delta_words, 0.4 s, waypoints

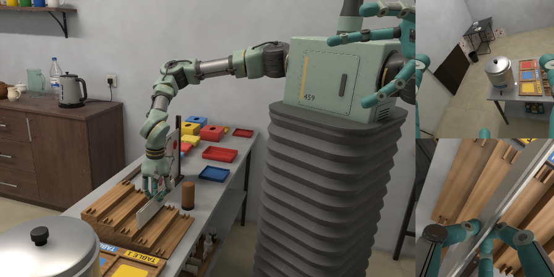R -152 560 948, -1 100 0, -95 0 32, 3, tips 0 -13 145, 2 6 145, -7 6 142. L 240 38 534, -96 29 -4, -9 -15 98, 142, tips 0 82 147, 71 -41 147, -71 -41 147. Base. Camera 694, 1 34 94, 100 -4 0

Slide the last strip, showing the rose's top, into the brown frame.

R left 15 up 110 away 11 cw 21 tipright 1 open 44t500537471i464474452m534478462 L right 0 tipaway 0 B500500500
